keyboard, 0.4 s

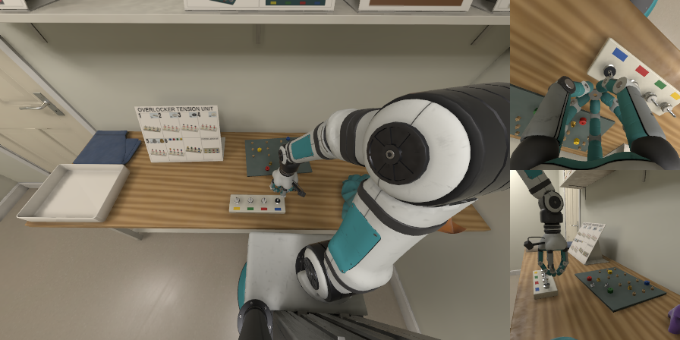R 123 685 366, 0 100 1, -93 0 38, 18, tips 0 -18 146, 17 -6 146, 11 14 146, -10 13 146, -16 -5 146. Camera 782, 0 82 57, 100 0 0

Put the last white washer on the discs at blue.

> a14 f9 s29 x15 index 0 1 -1
